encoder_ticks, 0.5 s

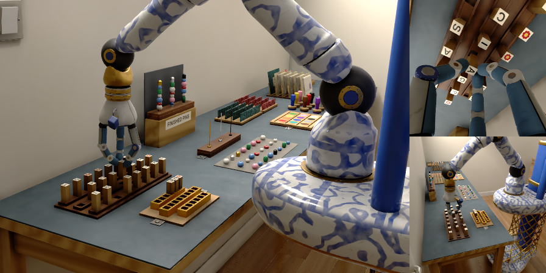R joints -20 40 -10 92 9 48 6, 557 113 72, 0 0 -100, 100 -1 0, 11, tips 0 -24 147, 7 4 146, -7 4 146. Torso joints 519. Base. Camera -155 1070 482, 43 -86 -28, -89 -46 4
1819,2508,1930,3098,2154,2593,2119,11,0,-24,147,7,4,146,-7,4,146,519,0,0,2048

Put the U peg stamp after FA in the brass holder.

1727,2351,1894,3261,2145,2586,2164,0,0,-22,146,5,3,145,-6,3,145,518,0,0,2048
